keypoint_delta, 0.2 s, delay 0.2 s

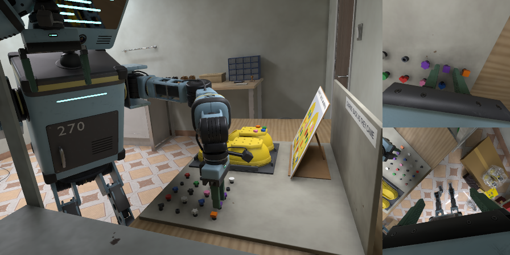R -316 33 608, 0 100 0, -78 0 -62, 110. L 40 401 626, 0 100 -1, -38 -1 -92, 32. Base. Camera 440, -3 28 96, 100 10 0

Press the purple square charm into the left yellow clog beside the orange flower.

R500500500 L500504500512500529488499470
